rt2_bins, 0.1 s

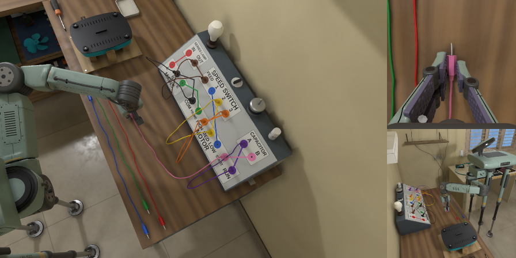R 611 205 22, -2 24 -97, 100 9 0, 13. Base. Camera 531 -303 1008, 26 31 -91, 88 -46 10

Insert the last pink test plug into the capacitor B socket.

0 129 125 139 127 128 128 238 128 128 128
